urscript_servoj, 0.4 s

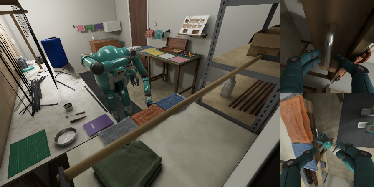R joints 99 22 -75 113 -109 90 107, 351 94 983, 35 9 -93, -93 -6 -35, 49, tips 0 -34 146, 12 33 147, -12 33 147. L joints 12 26 -30 82 -140 -7 -10, 526 144 745, 89 -43 -15, 18 1 98, 32, tips 0 25 145, 12 -24 146, -12 -24 146. Torso joints 486. Base. Camera 1284 -378 1554, -74 40 -54, 51 86 -5
servoj([1.7210, 0.3774, -1.3018, 1.9644, -1.9060, 1.5697, 1.8594]) # right
rq_move(156) # right
set_thumb([0.000, -0.034, 0.146]) # right
set_index([0.012, 0.033, 0.147]) # right
set_middle([-0.012, 0.033, 0.147]) # right
servoj([0.2157, 0.4454, -0.5294, 1.4338, -2.4427, -0.1185, -0.1684]) # left
rq_move(190) # left
set_thumb([0.000, 0.025, 0.145]) # left
set_index([0.012, -0.024, 0.146]) # left
set_middle([-0.012, -0.024, 0.146]) # left
set_torso([0.486])
set_base([0.000, 0.000, 0.0000])

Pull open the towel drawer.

rq_move(155) # right
set_thumb([0.000, -0.033, 0.146]) # right
set_middle([-0.012, 0.032, 0.147]) # right
rq_move(212) # left
set_thumb([0.000, 0.018, 0.145]) # left
set_index([0.012, -0.019, 0.146]) # left
set_middle([-0.012, -0.019, 0.146]) # left
